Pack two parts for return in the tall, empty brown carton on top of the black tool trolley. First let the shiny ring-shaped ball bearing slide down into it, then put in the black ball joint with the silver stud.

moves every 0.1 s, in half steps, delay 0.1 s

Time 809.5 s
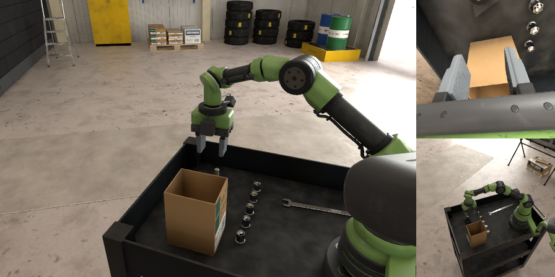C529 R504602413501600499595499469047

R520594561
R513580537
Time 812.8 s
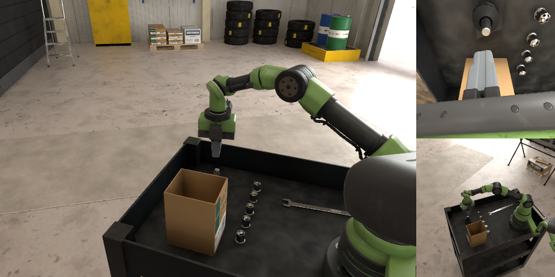C529 R507606421500600500600500490000

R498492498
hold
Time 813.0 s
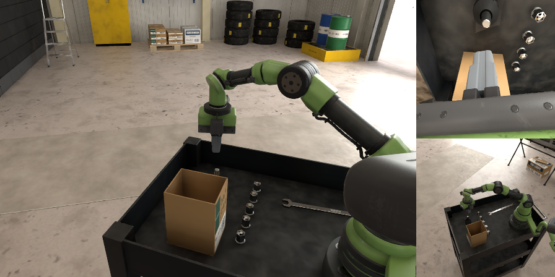C529 R507603420500600500600500496000

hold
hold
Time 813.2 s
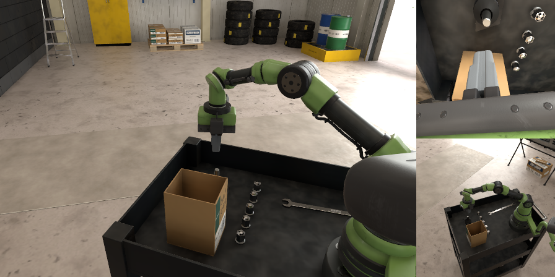C529 R506603420500600500600500497000

R503514507500508500540
R504532513500516500540
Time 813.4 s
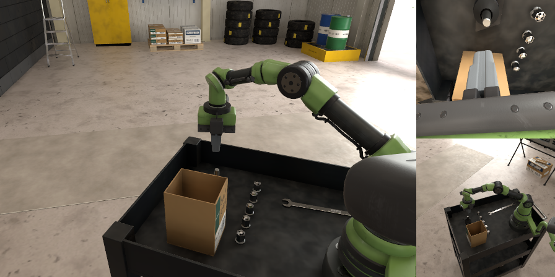C529 R506603420500600500600500496000

R506556520500528500535
R508570522500536500500
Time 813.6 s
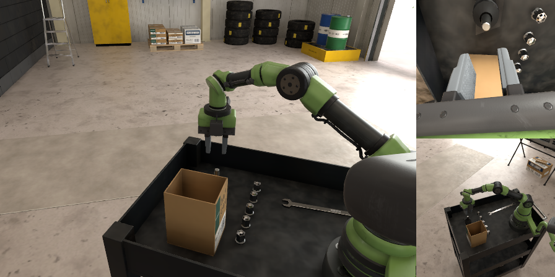C529 R507606421500600500600500491042

R507568518500536500500
R504556511500530500500
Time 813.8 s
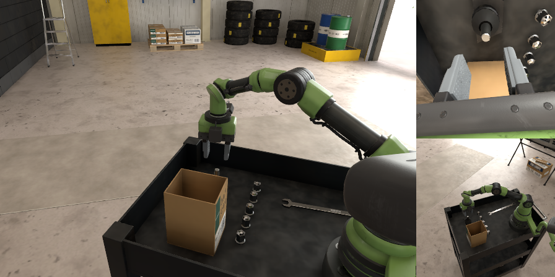C529 R507612423500600500598500481045

R501536504500518500500
hold
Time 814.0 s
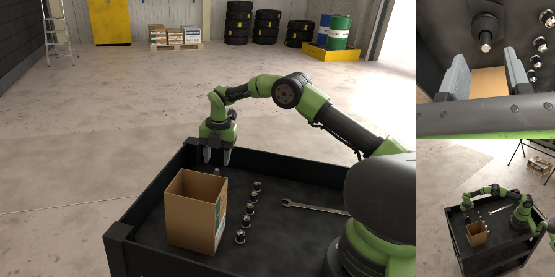C529 R508617423500600500596500473045

hold
hold
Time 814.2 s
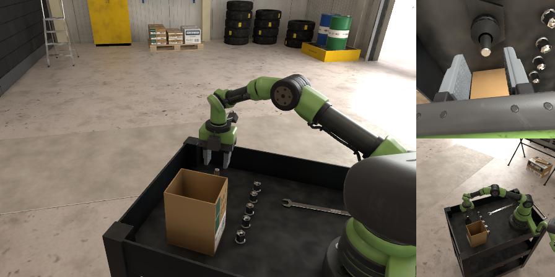C529 R508618424500600500596500471045

hold
R500518500500502500500
R502536500
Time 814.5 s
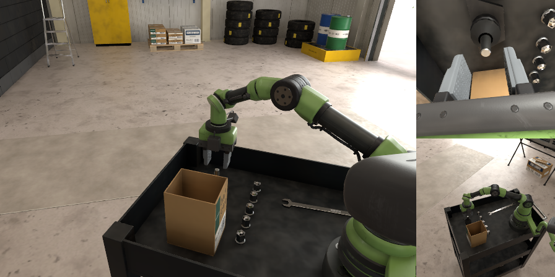C529 R508618424500600500596500471045

R502550500
R502550500
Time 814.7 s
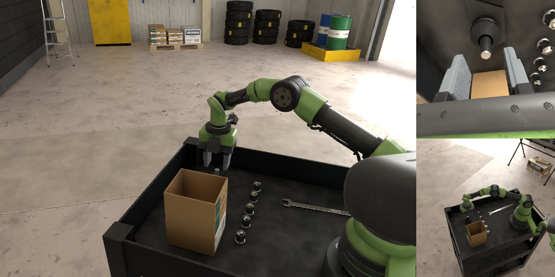C529 R508620424500600500595500470045

R500536500
hold
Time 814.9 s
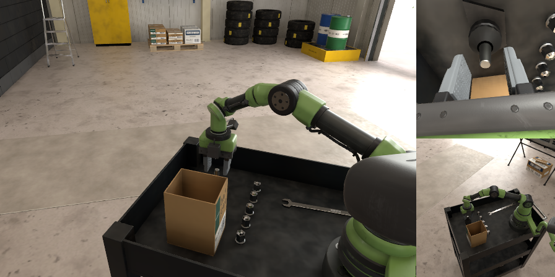C529 R508625424500600500595500470045

hold
R500500500500500500460
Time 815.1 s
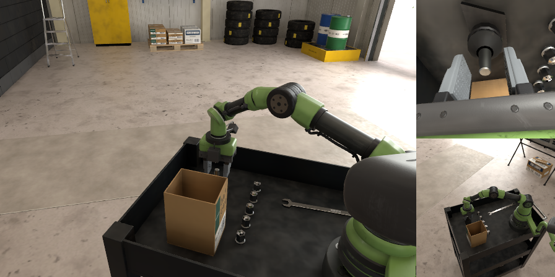C529 R508627424500600500595500470045

R500500500500500500460
R500500500500500500465
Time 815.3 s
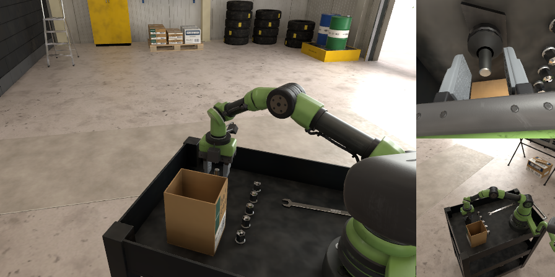C529 R508627424500600500595500470035

hold
hold
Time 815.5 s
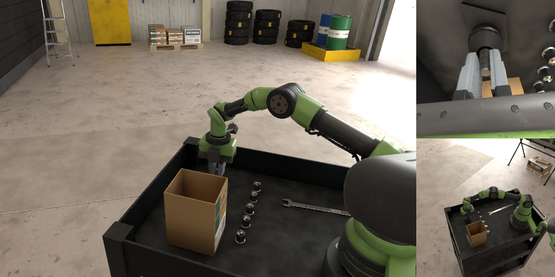C529 R508627424500600500595500470014

hold
R500482500
R500464500500498500500
R498434498502492502500
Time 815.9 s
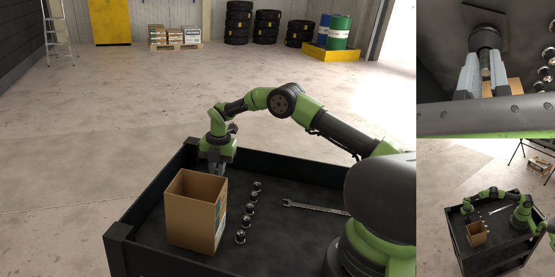C529 R508627424500600500595500470014

R497414493502482502500
R496394489500470500500
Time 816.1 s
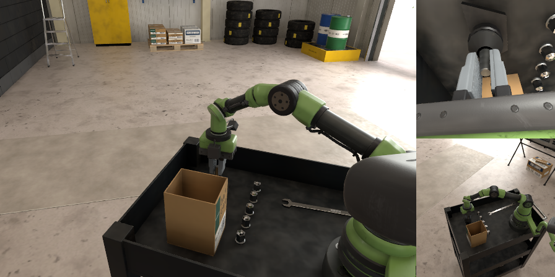C529 R508623423500600500596500471014

R495388485500460500500
R495386483500454500500
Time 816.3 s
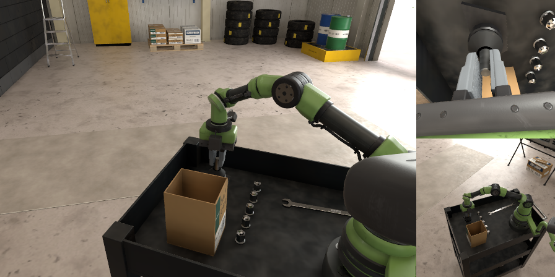C529 R508615423500600500598500478014

R494390480500450500500
R493396474500450500500
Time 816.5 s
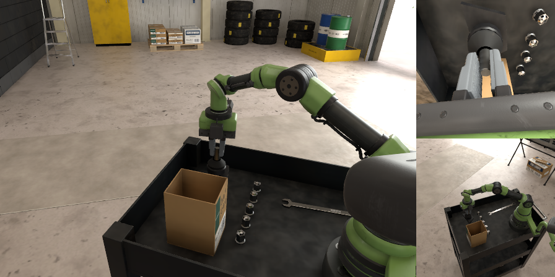C529 R507605421500600500600500491014

R490404467500450500500
R488416457500450502500
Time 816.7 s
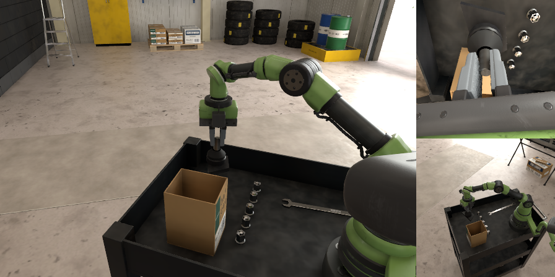C529 R507597419500600500600500505014

R486426450500450502500
R483438442500450500500
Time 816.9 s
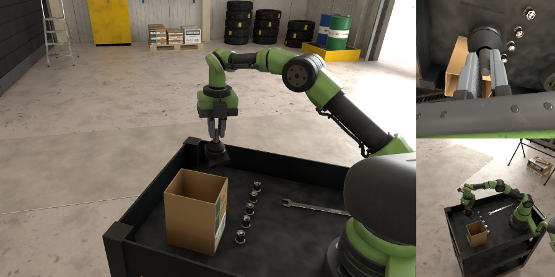C529 R506589416500600500598500519014

R483448433500450500500
R481458423500452500500
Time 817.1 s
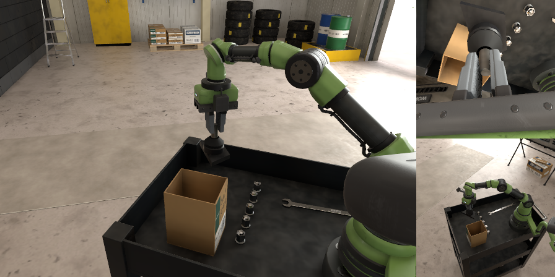C529 R505584412500600500594500533014

R478468416500452500500
R476478407500452500500
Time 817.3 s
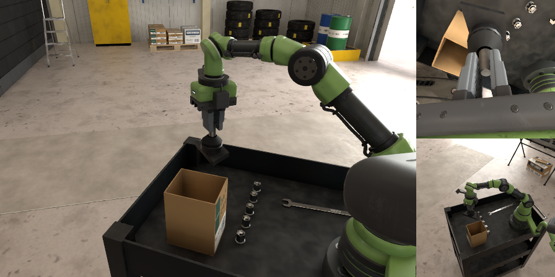C529 R503581406500600500589500546014

R475488403500452500500
R475500403500454500500
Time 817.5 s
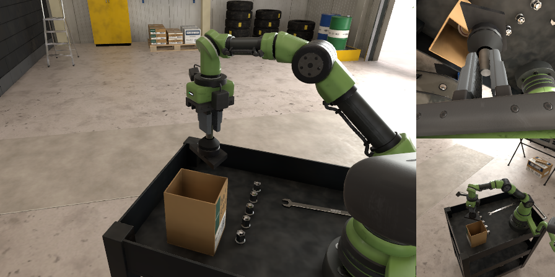C529 R501579398500600500581500558014

R477510412500460500500
R484522436498470500500
